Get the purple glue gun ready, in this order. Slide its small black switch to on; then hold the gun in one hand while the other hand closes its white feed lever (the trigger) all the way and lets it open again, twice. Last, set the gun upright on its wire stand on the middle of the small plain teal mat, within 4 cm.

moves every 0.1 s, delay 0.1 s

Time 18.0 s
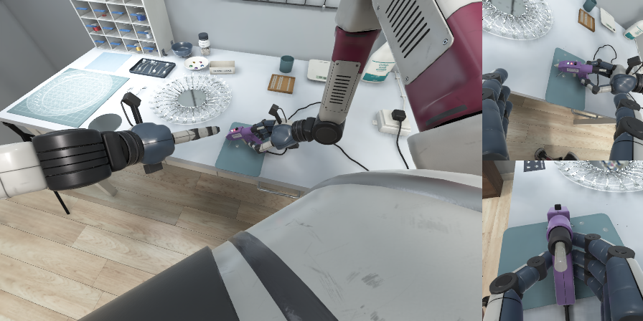C554 R511619360425558531537498593016t500482644i523516646m500516646r477516646e548505342 L468585332539558571589458485126t500576645i523426647m500426647r477426647e381533248

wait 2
Rt500515495i500491497m500490497r500490496
Rt500499500i500499500m500499500r500499500
Rt500499500i500501500m500501500r500501500
Rt500498500i500503500m500503500r500503500
Rt500497500i500504500m500504500r500504500
Rt500492500i500509500m500509500r500510500
Rt500483500i500516500m500516500r500517500
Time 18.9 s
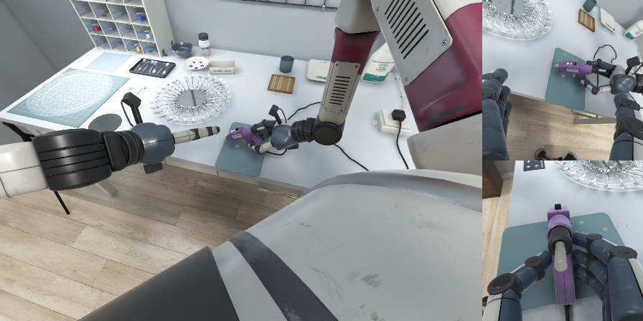C554 R511619360425558531537498593023t500479645i523519647m500519647r477519647e548506342 L468585332539558571589458485126t500576645i523426647m500426647r477426647e381533248

Rt500477500i500522500m500523500r500523500
Rt500478500i500522500m500522500r500522500
Rt500484500
hold
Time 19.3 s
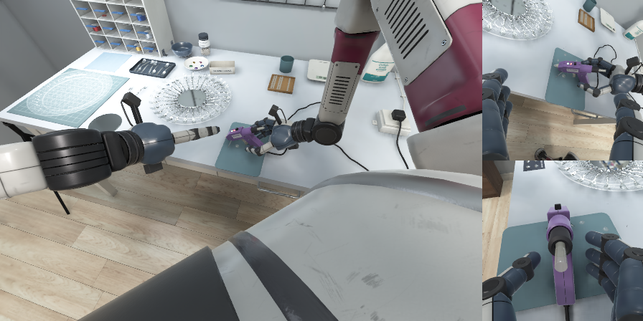C554 R511619360425558531537498593063t500459645i523540647m500540647r477541647e548506342 L468585332539558571589458485126t500576645i523426647m500426647r477426647e381533248

hold
hold
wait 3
R501499500
R503498499
